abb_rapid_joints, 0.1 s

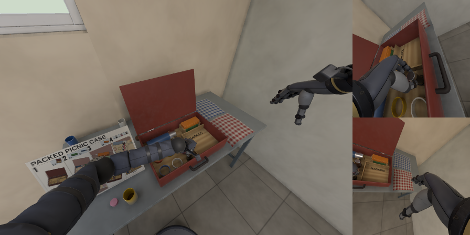R joints 39 71 2 116 75 -102 24, 449 -414 469, 0 0 -100, 100 0 0, 96, tips 15 -12 123, 21 106 124, 4 106 125, -13 107 122, -28 104 102. L joints 52 9 -82 80 30 -52 38, 527 -110 84, 3 -2 -100, -75 66 -3, 13, tips 15 -28 124, 15 -67 125, 7 -44 63, -10 -42 56, -22 -42 51. Torso joints 814. Base. Head -3 42. Camera 134 -5 733, 75 -4 -67, -5 -100 0
T_ROB_R: MoveAbsJ [39.2,71.2,2.1,116.1,74.8,-101.9,24.5], vmax, fine, tool0;
T_ROB_R: g_MoveTo 96.0;
T_ROB_R: Set_thumb [14.9,-12.1,123.1];
T_ROB_R: Set_index [21.1,105.7,124.2];
T_ROB_R: Set_middle [3.9,106.3,125.3];
T_ROB_R: Set_ring [-12.5,106.7,121.6];
T_ROB_R: Set_little [-28.2,104.4,102.2];
T_ROB_L: MoveAbsJ [52.4,9.0,-82.0,80.0,30.3,-52.0,37.7], vmax, fine, tool0;
T_ROB_L: g_MoveTo 12.7;
T_ROB_L: Set_thumb [15.2,-27.7,124.1];
T_ROB_L: Set_index [14.8,-66.5,125.0];
T_ROB_L: Set_middle [6.7,-44.5,62.9];
T_ROB_L: Set_ring [-10.4,-42.3,56.0];
T_ROB_L: Set_little [-21.9,-41.6,51.0];
Set_torso [814.0];
Set_base [0.0,0.0,0.0];
Set_head [-2.8,41.7];

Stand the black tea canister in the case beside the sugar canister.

T_ROB_R: MoveAbsJ [39.2,71.2,2.2,116.1,74.8,-101.9,24.4], vmax, fine, tool0;
T_ROB_R: Set_thumb [14.9,-12.0,123.1];
T_ROB_L: MoveAbsJ [51.6,9.1,-82.1,79.7,29.1,-50.9,38.1], vmax, fine, tool0;
T_ROB_L: g_MoveTo 0.0;
T_ROB_L: Set_thumb [17.1,-48.0,118.1];
T_ROB_L: Set_index [17.8,-46.5,118.8];
T_ROB_L: Set_middle [6.7,-44.5,63.0];
T_ROB_L: Set_ring [-10.6,-42.6,55.7];
T_ROB_L: Set_little [-21.3,-41.1,51.3];
Set_base [0.1,0.0,0.0];
